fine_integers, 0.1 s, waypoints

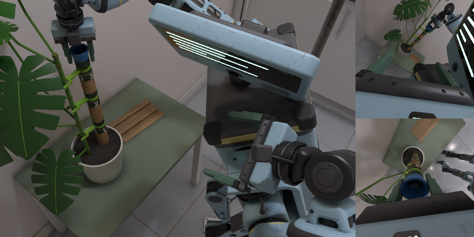R 565 -119 587, 1 1 -100, -96 -27 -1, 55. L 157 256 724, 71 -52 -47, -34 -84 41, 110. Base. Camera 224 615 1226, 4 -64 -77, -100 -8 2
56524,-11935,58721,-24955,18864,44,5475,15710,25581,72419,23046,-1695,11715,11000,0,0,0

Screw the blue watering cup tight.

56546,-11801,58635,-17444,26055,162,4914,15676,25623,72427,23052,-1673,11688,11000,-6,5,1
